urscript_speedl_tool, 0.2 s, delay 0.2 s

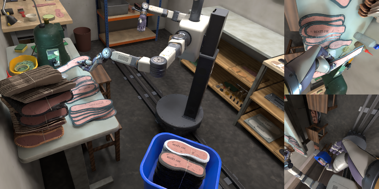R 26 793 1838, -4 -2 -100, -14 99 -1, 47, tips 16 15 124, 21 77 125, 4 77 126, -12 78 122, -28 80 109. L -356 781 1180, -97 -3 23, 6 -99 15, 0, tips 15 -36 124, 22 -50 126, 4 -51 124, -13 -47 121, -27 -49 109. Base. Camera 1706, 4 65 76, 100 -6 0

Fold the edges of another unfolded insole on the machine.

speedl(in_tool([0.000, 0.000, 0.000, 0.00, 0.00, 0.00]), a=5) # right
rq_move(130) # right
set_thumb([0.000, 0.000, 0.000]) # right
set_index([0.000, 0.000, 0.000]) # right
set_middle([0.000, 0.000, 0.000]) # right
set_ring([0.000, 0.000, 0.000]) # right
set_little([0.000, 0.000, 0.000]) # right
speedl(in_tool([0.134, -0.041, 0.084, 0.09, 0.59, 0.00]), a=5) # left
rq_move(255) # left
set_thumb([0.000, 0.000, 0.000]) # left
set_index([0.000, 0.000, 0.000]) # left
set_middle([0.000, 0.000, 0.000]) # left
set_ring([0.000, 0.000, 0.000]) # left
set_little([0.000, 0.000, 0.000]) # left
set_base([0.000, 0.000, 0.00])
